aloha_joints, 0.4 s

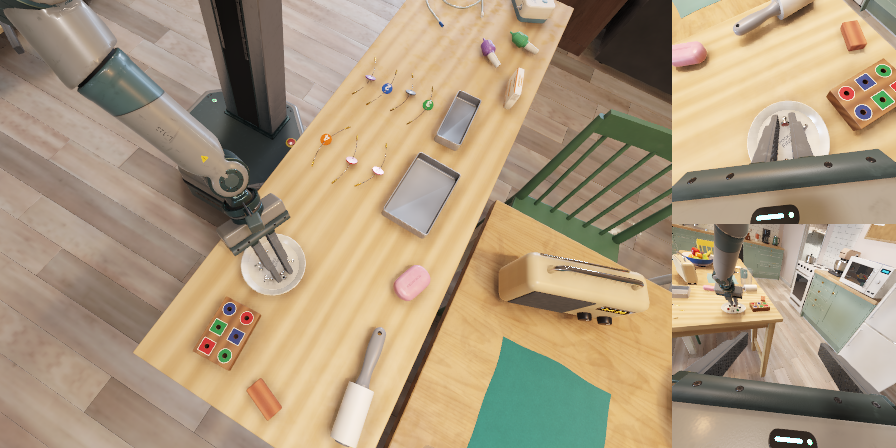R joints 38 27 -22 137 -119 77 3, 546 -31 276, 46 80 -39, 88 -48 7, 128. L joints 106 -5 139 112 152 19 95, 535 583 24, 19 54 -82, 94 -34 0, 18. Torso joints 686. Camera 700 727 802, -38 -12 -92, -50 86 10
[1.848, -0.087, 2.422, 1.956, 2.657, 0.338, 1.654, 0.14, 0.656, 0.474, -0.391, 2.390, -2.077, 1.351, 0.052, 1.00, 0.686]

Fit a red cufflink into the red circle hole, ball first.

[1.845, -0.091, 2.419, 1.956, 2.647, 0.339, 1.667, 0.00, 0.655, 0.474, -0.391, 2.389, -2.077, 1.350, 0.051, 1.00, 0.686]
